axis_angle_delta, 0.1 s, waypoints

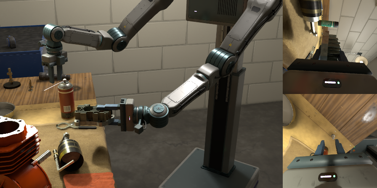R 649 -520 134, 4 -5 -100, -100 -3 -4, 36. L 789 -144 125, 49 -87 -1, 1 -1 100, 46. Camera 1632 598 709, -76 -51 -41, -56 83 -1

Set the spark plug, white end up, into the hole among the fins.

right position: -1.3 1.0 -3.0; rotation: 0.69 0.50 -0.53 3.5
left position: 0.0 0.1 0.1; rotation: -0.29 -0.17 0.94 0.7; gripper: 3.6
